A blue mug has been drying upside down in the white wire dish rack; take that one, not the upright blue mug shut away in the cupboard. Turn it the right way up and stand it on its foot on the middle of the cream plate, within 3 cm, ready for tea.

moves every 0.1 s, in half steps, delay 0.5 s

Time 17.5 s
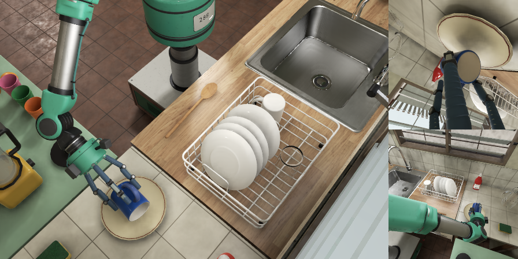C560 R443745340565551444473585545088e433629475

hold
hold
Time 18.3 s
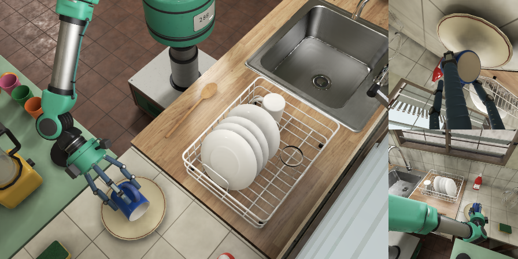C560 R443745340565551444473585545088e433629475

hold
hold
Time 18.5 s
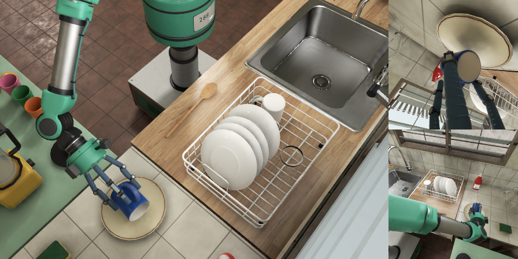C560 R443745340565551444473585545088e433629475

R499516502501500498500
R498534504
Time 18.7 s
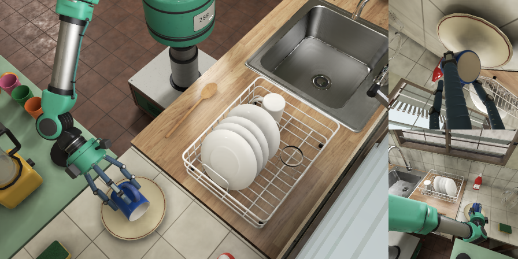C560 R443745340565551444473585545088e433629475

R498542504
R499526502499500497510
